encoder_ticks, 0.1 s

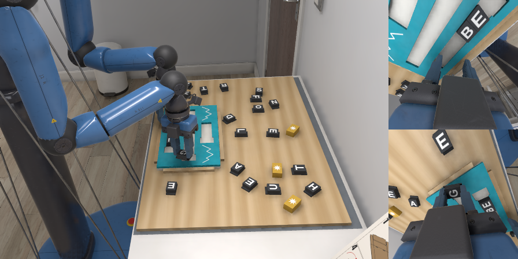R joints -29 -7 111 -4 -104 143, 362 -80 859, 4 -6 -100, -90 43 -6, 33. L joints -22 -16 117 1 -105 -39, 304 121 849, -6 1 -100, -88 -48 5, 49. Torso joints 741. Base. Camera 443 -947 1590, -4 80 -60, 100 1 -6
1723,1972,3307,1999,868,3676,33,1797,1871,3378,2059,857,1600,49,741,0,0,2048

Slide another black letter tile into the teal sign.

1646,1975,3302,1982,861,3640,24,1952,1840,3402,2044,836,1665,49,741,0,0,2048
